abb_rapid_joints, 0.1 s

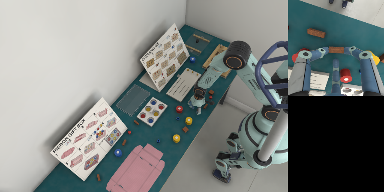R joints -9 33 125 -4 15 -62, 371 63 30, 0 0 -100, 26 97 0, 36, tips 0 -29 146, 24 16 146, -17 10 143. Torso joints 292. Base. Camera 91 842 1443, 38 -39 -84, -80 -59 -8
MoveAbsJ [-9.0,32.7,125.2,-4.1,15.2,-62.3], vmax, fine, tool0;
g_MoveTo 36.1;
Set_thumb [0.0,-28.9,146.1];
Set_index [24.3,16.3,146.2];
Set_middle [-17.3,9.9,143.3];
Set_torso [291.9];
Set_base [0.0,0.0,0.0];

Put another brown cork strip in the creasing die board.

MoveAbsJ [-5.8,28.0,126.3,-2.1,18.8,-66.6], vmax, fine, tool0;
g_MoveTo 21.0;
Set_thumb [0.0,-22.8,144.1];
Set_index [18.3,7.6,143.5];
Set_middle [-17.0,9.8,143.2];
Set_base [-0.1,0.0,0.0];
